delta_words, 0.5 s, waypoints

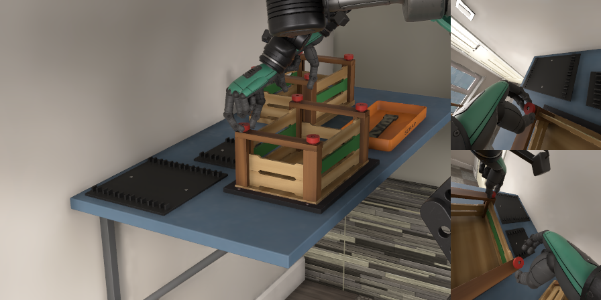R 158 486 1749, 1 100 -1, -99 1 -10, 46, tips 15 16 124, 24 77 126, 6 77 125, -10 40 66, -22 39 59. L 27 512 1537, 0 100 -1, 95 1 30, 16, tips 19 -31 124, 25 -65 126, 5 -59 124, -10 -43 56, -22 -42 51. Base. Camera 667, -1 35 94, 100 3 0

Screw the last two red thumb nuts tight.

R up 14 open 14t500493501i500507500m501507501r500500500l500500500 L up 2 tipaway 0 close 13t500500500i500499500m500499500r500499500l500500500 B500500500
